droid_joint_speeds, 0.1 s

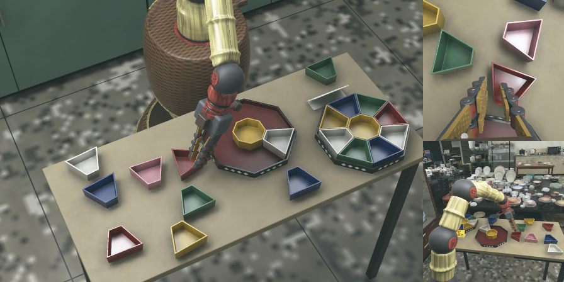R joints 26 16 21 85 -24 51 71, 572 -362 871, -1 -36 -93, -99 -11 5, 22. Torso joints 13. Camera 1572 -971 2439, -51 34 -79, 56 83 -1

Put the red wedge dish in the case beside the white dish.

[0.02, 0.04, 0.01, -0.02, -0.01, -0.03, 0.00, 0.83, 0.000]
